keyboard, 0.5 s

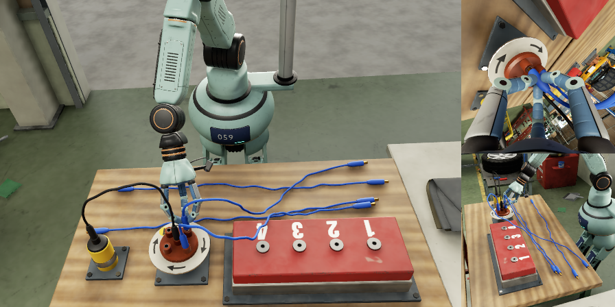R -173 803 610, 10 77 -63, 6 -63 -77, 10, tips 0 -10 144, 13 6 145, -13 7 144. Base. Camera 960, -5 69 72, 100 7 0

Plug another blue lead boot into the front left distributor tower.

> f2 x10
